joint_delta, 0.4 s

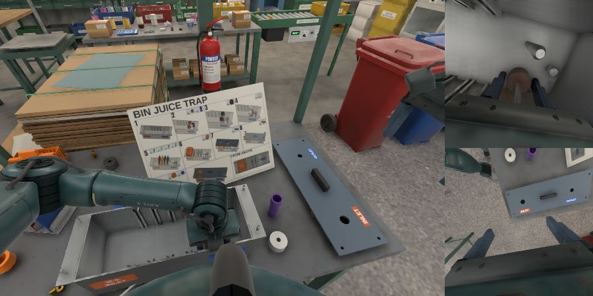R joints 105 73 -86 115 -78 104 -61, 380 -333 316, 0 0 -100, 97 25 0, 110. L joints 63 22 -97 110 -119 84 -74, 319 33 26, -1 1 -100, 25 -97 -1, 54. Torso joints 491. Base. Camera 111 3 573, 72 2 -69, 3 -100 0

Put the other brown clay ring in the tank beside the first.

L514503511518517515507502 B500500500
